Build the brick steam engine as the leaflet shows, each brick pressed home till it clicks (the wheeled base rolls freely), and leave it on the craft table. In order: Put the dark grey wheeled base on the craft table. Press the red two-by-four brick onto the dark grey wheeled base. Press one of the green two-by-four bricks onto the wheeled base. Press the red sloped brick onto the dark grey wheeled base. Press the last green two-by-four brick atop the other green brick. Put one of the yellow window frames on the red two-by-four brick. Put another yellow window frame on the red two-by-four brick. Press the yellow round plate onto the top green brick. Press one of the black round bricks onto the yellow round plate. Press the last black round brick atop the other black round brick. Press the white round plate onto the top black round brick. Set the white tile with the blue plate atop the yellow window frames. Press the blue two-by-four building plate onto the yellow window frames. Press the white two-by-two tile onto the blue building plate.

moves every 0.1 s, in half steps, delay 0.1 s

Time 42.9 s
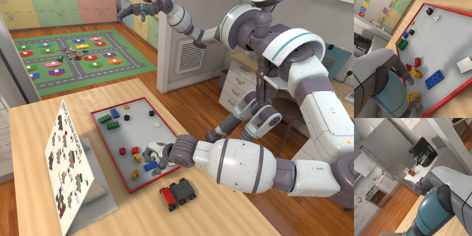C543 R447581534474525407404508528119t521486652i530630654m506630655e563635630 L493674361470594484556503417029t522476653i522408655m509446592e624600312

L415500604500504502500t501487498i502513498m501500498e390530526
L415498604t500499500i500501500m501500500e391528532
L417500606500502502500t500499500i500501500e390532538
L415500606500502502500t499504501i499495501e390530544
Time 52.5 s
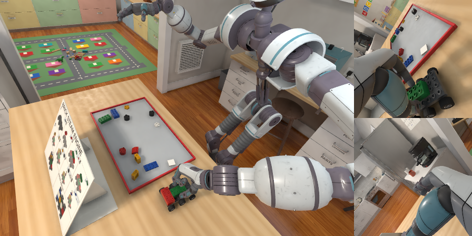C543 R447581534474525407404508528119t521486652i530630654m506630655e564636630 L525681340468593483558505419022t519471652i523412655m509445581e656586313

L484456518500488498500m499500508
L473474529500474500500m499499505
L466488536502466500500m500500503
L462490536502464500500i500501500m500500502
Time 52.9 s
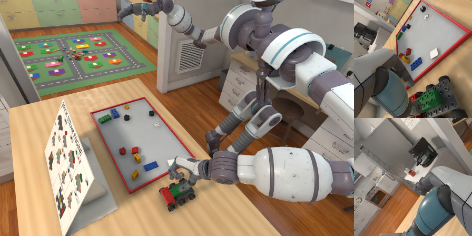C543 R447581534474525407404508528119t521486652i530630654m506630655e564636630 L523674343470593480565504424022t521471653i522412655m508446590e656585313

L464492534500462500500
L467494532500460500500
L471496531500460500500
L471498529500458500500
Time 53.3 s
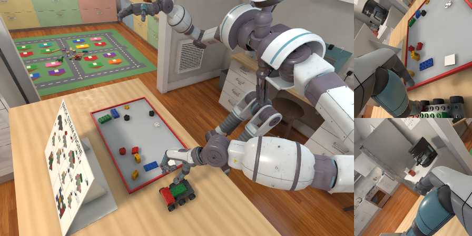C543 R447581534474525407404508528119t521486652i530630654m506630655e564636630 L515673350478594473584504446021t521471653i522413655m508446592e650590312

L464500534500450500500e436540499
L456500541500438500500e414554502
L449498544500428500500e388572508
L449502548500420500500e365586521
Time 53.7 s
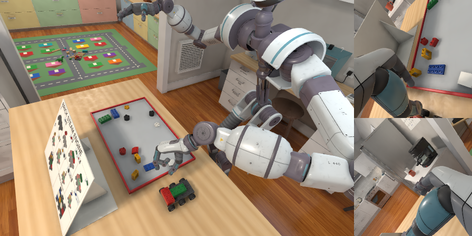C543 R447581534474525407404508528119t521486652i530630654m506630655e564635630 L508672357489594467598505480021t521471653i522413655m508446592e638597312

L447502546500416500500
L447498546500416500500
L449504546500416498500
L449502546498416496500e337576574
